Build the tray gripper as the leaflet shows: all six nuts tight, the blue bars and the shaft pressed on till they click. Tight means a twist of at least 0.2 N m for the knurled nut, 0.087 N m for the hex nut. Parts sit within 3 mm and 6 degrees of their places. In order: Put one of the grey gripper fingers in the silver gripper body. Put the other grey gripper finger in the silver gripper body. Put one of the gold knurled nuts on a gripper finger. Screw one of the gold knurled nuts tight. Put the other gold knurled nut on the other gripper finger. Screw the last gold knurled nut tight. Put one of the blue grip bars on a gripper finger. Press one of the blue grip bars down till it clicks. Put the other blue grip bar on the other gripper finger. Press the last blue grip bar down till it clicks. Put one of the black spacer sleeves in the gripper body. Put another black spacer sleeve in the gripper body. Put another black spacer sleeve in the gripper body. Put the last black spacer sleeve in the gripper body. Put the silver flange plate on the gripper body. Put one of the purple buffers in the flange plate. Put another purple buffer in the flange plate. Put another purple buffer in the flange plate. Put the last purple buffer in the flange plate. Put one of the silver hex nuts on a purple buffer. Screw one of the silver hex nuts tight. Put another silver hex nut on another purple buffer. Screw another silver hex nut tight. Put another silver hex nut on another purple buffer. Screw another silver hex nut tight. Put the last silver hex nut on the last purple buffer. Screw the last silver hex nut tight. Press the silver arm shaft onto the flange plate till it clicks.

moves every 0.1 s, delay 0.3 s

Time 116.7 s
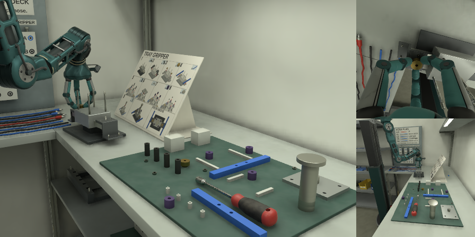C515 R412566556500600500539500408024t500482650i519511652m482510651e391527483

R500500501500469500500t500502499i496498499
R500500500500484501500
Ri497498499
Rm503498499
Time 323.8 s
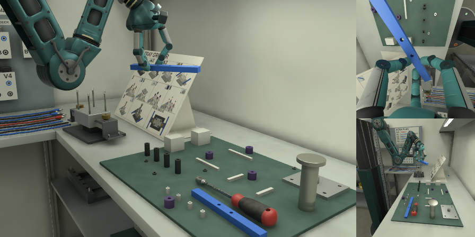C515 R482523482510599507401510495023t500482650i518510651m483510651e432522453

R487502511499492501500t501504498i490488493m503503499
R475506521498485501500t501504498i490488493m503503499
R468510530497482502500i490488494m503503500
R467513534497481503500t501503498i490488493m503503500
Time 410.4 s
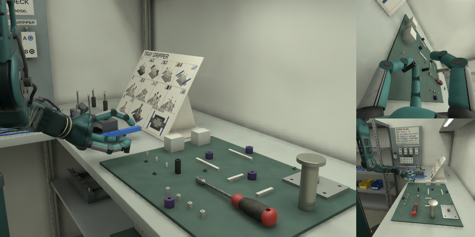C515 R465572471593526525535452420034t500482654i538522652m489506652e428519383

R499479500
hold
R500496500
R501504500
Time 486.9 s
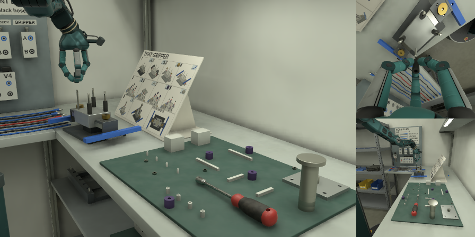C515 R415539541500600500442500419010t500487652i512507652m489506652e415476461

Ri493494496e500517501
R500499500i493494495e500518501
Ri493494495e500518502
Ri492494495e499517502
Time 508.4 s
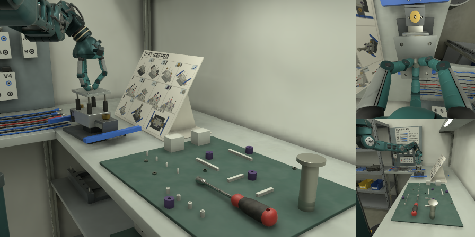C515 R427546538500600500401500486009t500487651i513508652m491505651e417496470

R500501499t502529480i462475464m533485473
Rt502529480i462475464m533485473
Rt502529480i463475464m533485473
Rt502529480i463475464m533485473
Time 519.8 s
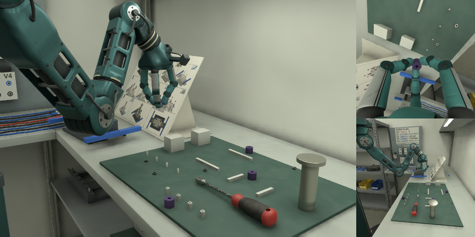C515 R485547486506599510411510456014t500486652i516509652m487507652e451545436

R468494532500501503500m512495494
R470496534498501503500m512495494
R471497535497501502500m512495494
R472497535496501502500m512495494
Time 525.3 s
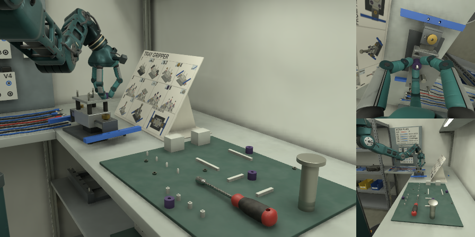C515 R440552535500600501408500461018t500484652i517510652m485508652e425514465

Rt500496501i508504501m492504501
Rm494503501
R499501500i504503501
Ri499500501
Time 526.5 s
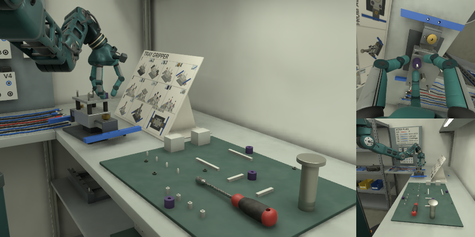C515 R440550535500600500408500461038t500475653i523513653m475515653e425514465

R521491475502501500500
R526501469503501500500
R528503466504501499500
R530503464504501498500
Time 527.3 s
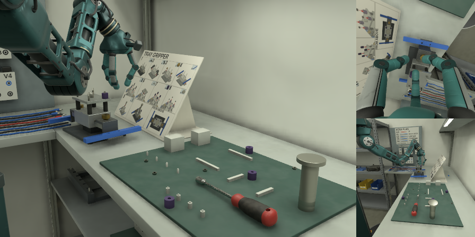C515 R456540516502600509407505463034t500475653i522513653m477513653e433527457

R538504459501501498500
R542504463499502498500
R546505469498502498500
R550505479496502500500
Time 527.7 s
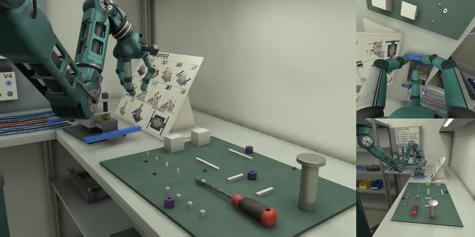C515 R471541499506599516407511465034t500475653i522513653m477513653e440539446

R553507486494502501500
R555507493493501503500
R556507498493501503500
R556507500494501503500
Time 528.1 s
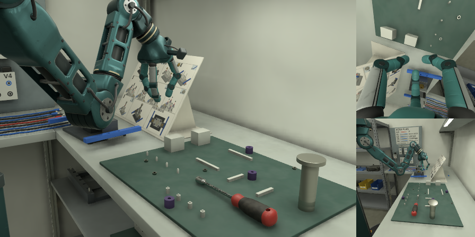C515 R490544487507599512406511467034t500475653i522513653m477513653e451542439

R556507500496501503500
R556507500498501502500
R555507500499502501500
R554507500
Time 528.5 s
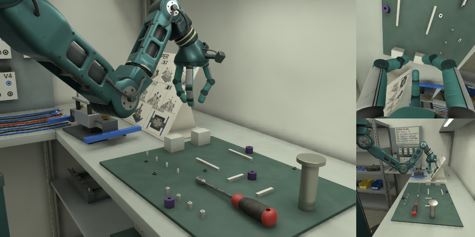C515 R513547485502600502405502468034t500475653i522512653m477513653e464535439

R552507501500501499500
R547511501
R540517501501501499500
R528529501501501499500
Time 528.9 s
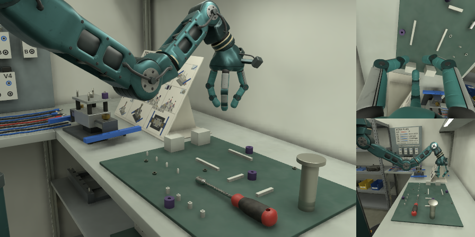C515 R536550484499600500405499470034t500475653i522512653m477513653e477525438

R517537501
R507536501
R501528502
R499516502
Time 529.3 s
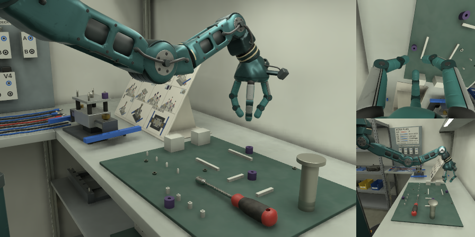C515 R551559484499600500404499471034t500475653i522512653m477513653e485516437

hold
hold
hold
hold
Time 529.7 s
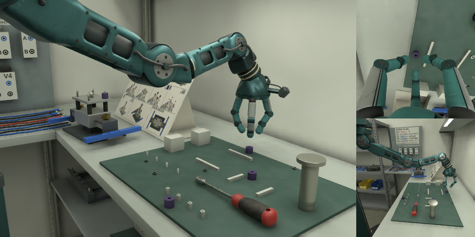C515 R552569484500600500404500471034t500475653i522512653m477513653e485518436

hold
R499499500
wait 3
R500506500500497500500
R499512500500494500500
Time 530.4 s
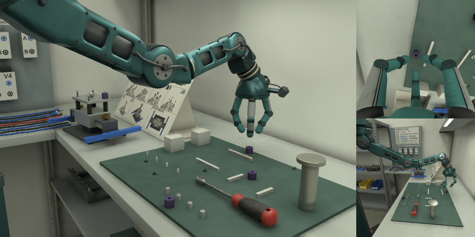C515 R551569485500600500404500471034t500475653i522512653m477513653e485518436

R499519500500492500500
R500522500500491500500
R500523499500493500500
R500520500
R500515500
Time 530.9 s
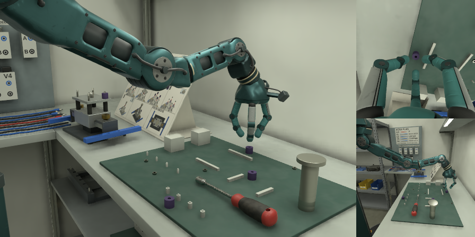C515 R551573485500600500407500464034t500475653i522512653m477513653e484520436

R500510500
hold
hold
hold
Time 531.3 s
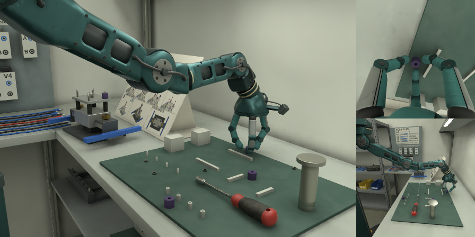C515 R551581485500600500409500458034t500475653i522512653m477513653e485520435

hold
R500501500i501501500
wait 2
Rt500506500i496498500m504497500
hold
Rt500506500
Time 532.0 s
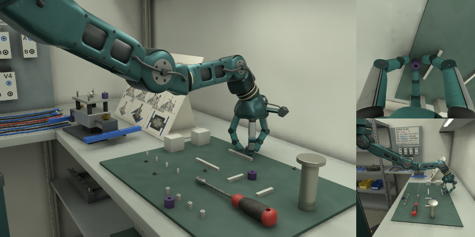C515 R551582485500600500409500458034t500475653i522512652m478513652e485520435

Rt500506500i496497500m504497500
R500501500t500501499i496498500m504497500
Rt500500499i496498500m504497500
Ri496497500m505497500
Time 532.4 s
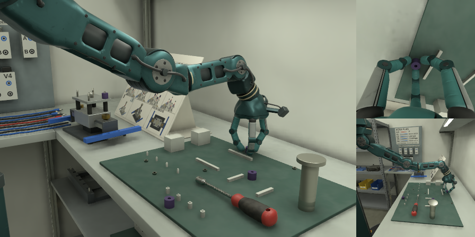C515 R551582485500600500409500458025t500480653i518510652m481511652e485520435

Ri496498500m504497500
Rt500502499i498499499m502499499
Rt500506498i493496496m507496496
Rt500510496i488493493m512493493
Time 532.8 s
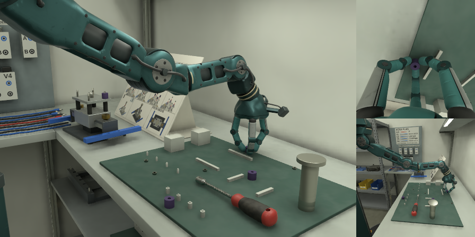C515 R551582485500600500409500458019t500480652i514508653m486508653e485520435

Rt500511495i487492492m514492492
hold
R500497500t500509496
R500489500m513493493
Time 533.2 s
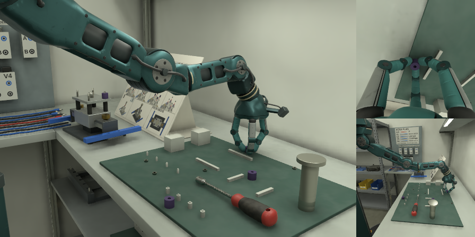C515 R551583485500600500409500458016t500483652i513508652m487508652e485520435

R501478500
R500469500
R500459500
R500450500500499500500
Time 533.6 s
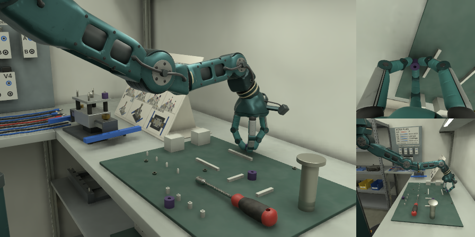C515 R551580484500600500409500458015t500483652i513507652m487508652e484521435

R496446500
R488449500
R477460500499498500500
R465477500499496500500i488494494
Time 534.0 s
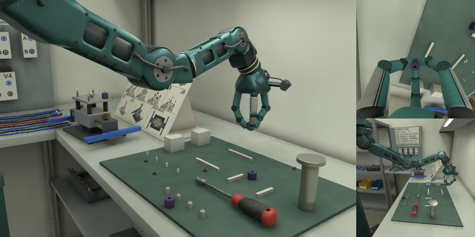C515 R551562484501600501409501458015t500483652i513507652m487508652e485519435

R454492499499495501500
R447499499499495501500i488494494
R444500499500495501500i487494494m513493493
R442501499500494501500i487494494m513493493
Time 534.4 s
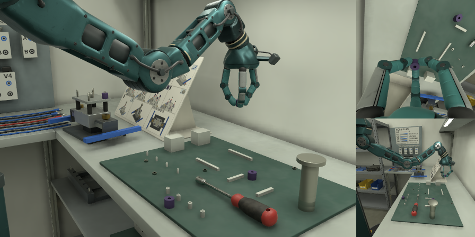C515 R540548484501600500411501455015t500483652i513507652m487508652e483521437

R442501500499494501500i487494493m513493493
R441501501499494501500i487495493m514493493
R442500504499494501500i487495493m514493493
R442499508499493501500i487495493m514493493
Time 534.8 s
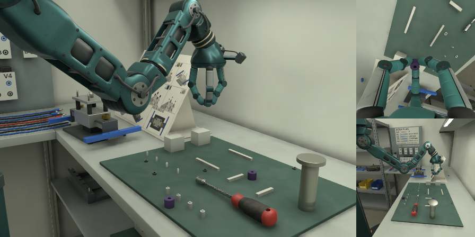C515 R517547484501600501415502448015t500483652i513507652m487508652e471533437

R443497513499492501500i487495493m514494492
R445496518499492501500i487495493m514494492
R448494523500492501500i487495494m514494493
R451493527500491501500i487495493m513494493
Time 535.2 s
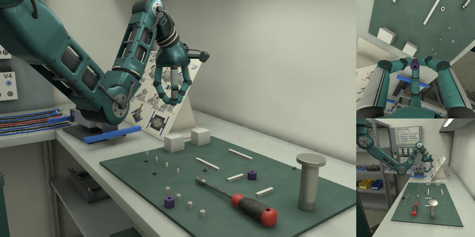C515 R494547486501600500420501440015t500483652i513507652m487508652e459539438

R454493529500491501500i487495493m513494493
R457494531500492500500i487495493m513494493
R460495534500494500500i487495494m514494493
R463495535500494501500i487496494m514494493
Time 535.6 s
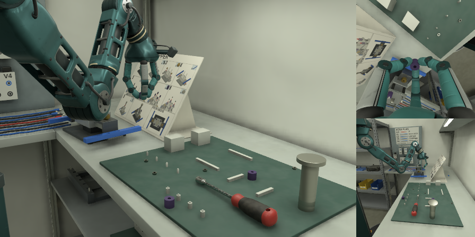C515 R473544496500600500428500430015t500483652i513507652m487508652e448539444

R467496536500494501500i487496494m514494493
R470497537500495500500i487496493m514494493
R472497537501496500500i487496493m514494493
R472497537501496500500i487496493m514494493
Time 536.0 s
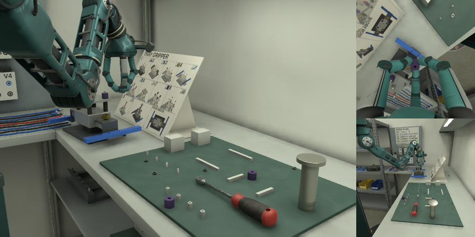C515 R456542510500600499435500424015t500483652i513507652m487508652e439533452

R472498538501496500500i487496494m514494493
R472498538501495500500i487496494m514494493
R474498537501495500500i487496494m514494493
R475497535501496500500i487496494m514494493
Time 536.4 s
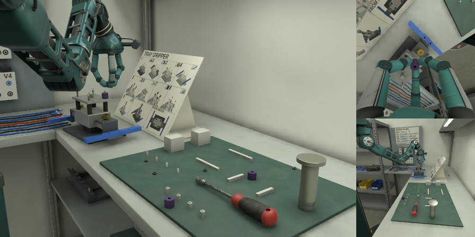C515 R445541526500600499440499420015t500483652i513507652m487508652e432525459

R477497531501497500500i487496494m514494493
R480498528501497501500i487496494m514495493
R484499524501497501500i487496494m514495493
R487498520i486496494m514495493
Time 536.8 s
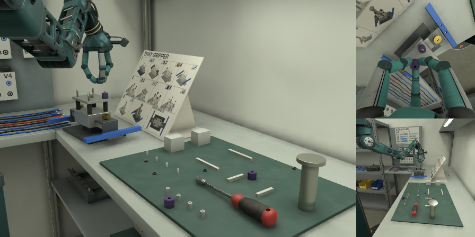C515 R434540541501600499445499416015t500483652i513507652m487508652e426512466

R491499513502499500500i486496494m514495493
R496499506i486496494m514495493
Ri486496493m514495493
Ri486496493m514495493
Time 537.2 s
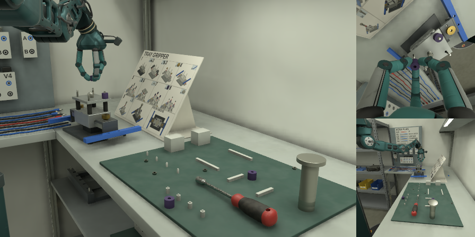C515 R427540550500600499448499415015t500483652i513507652m487508652e422496470

Ri486497493m514495493
Ri486497493m514495493
R501501500i486497493m514495492
R500507498i486497493m514495492
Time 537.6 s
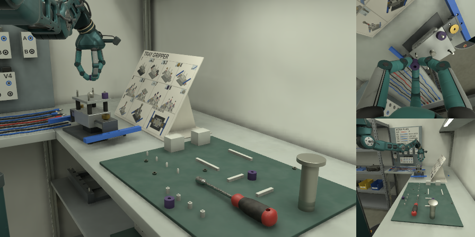C515 R426540551500600500448500414015t500483652i513507652m487508652e422494471

R500513497i486497493m514495492
R500515498i486497494m514495493
R501513499i486497494m514495493
R501510499i486497493m514495493
R500508500i486497493m514495493
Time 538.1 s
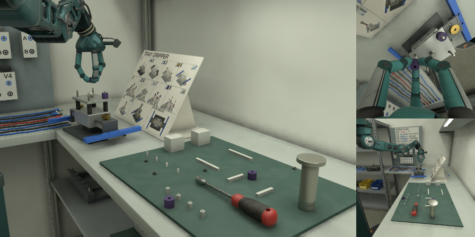C515 R427542550500600500448500414015t500483652i513507652m487508652e422497470

Ri486497493m514495493
R500503500499500500500i486497494m514495494
Ri486497494m514495494
Ri486497494m513496494
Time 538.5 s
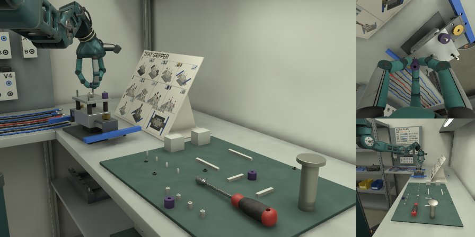C515 R427546550500600501448501415015t500483652i513507652m487508652e422500470

Ri486497493m515495492
R501499500i486497493m515495492
R502499501i486497493m515495492
Ri486497494m514495494
